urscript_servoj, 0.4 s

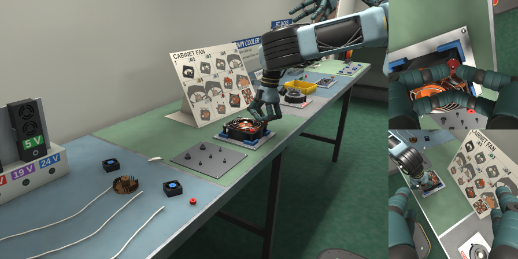R joints 49 75 -23 135 97 -62 89, 432 -147 387, 50 63 -60, 82 -56 9, 112, tips 19 -66 131, 19 66 131, -19 66 131, -19 -66 131. L joints 74 35 -98 101 -112 82 -129, 442 130 52, 5 12 -99, -94 33 0, 5, tips 19 10 109, 19 -11 109, -19 -6 107, -19 6 107. Torso joints 781. Base. Camera 25 1089 462, 55 -74 -39, -80 -60 0
servoj([0.8478, 1.3058, -0.4070, 2.3603, 1.6930, -1.0895, 1.5571]) # right
rq_move(0) # right
set_thumb([0.019, -0.066, 0.131]) # right
set_index([0.019, 0.066, 0.131]) # right
set_middle([-0.019, 0.066, 0.131]) # right
set_ring([-0.019, -0.066, 0.131]) # right
servoj([1.2926, 0.6053, -1.7022, 1.7674, -1.9491, 1.4365, -2.2543]) # left
rq_move(243) # left
set_thumb([0.019, 0.010, 0.109]) # left
set_index([0.019, -0.011, 0.109]) # left
set_middle([-0.019, -0.006, 0.107]) # left
set_ring([-0.019, 0.006, 0.107]) # left
set_torso([0.781])
set_base([0.000, 0.000, 0.0000])

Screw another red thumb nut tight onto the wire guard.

servoj([0.8473, 1.3072, -0.4061, 2.3615, 1.6938, -1.0889, 1.5575]) # right
servoj([1.2928, 0.6050, -1.7026, 1.7676, -1.9487, 1.4368, -2.2569]) # left
rq_move(223) # left
set_thumb([0.019, 0.015, 0.109]) # left
set_index([0.019, -0.016, 0.109]) # left
set_middle([-0.019, -0.013, 0.108]) # left
set_ring([-0.019, 0.014, 0.108]) # left
set_base([0.000, 0.000, -0.0001])
